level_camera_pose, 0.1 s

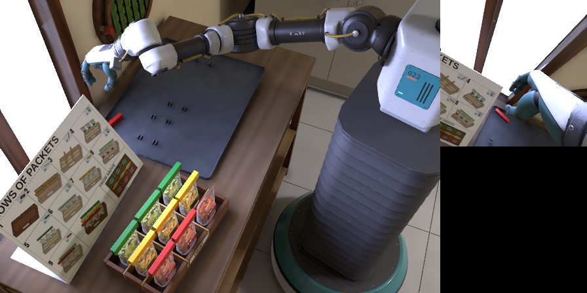R -326 944 881, -21 97 -10, -92 -16 35, 33, tips 15 23 124, 23 70 125, 6 70 125, -10 40 66, -22 39 59. Base. Camera 2044, 0 82 58, 100 0 0
R419736470479597490408484535033t500500500i500500500m500500500r500500500l500500500 B500500500

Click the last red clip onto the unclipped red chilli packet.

R415746476477597490408482535033r500500501
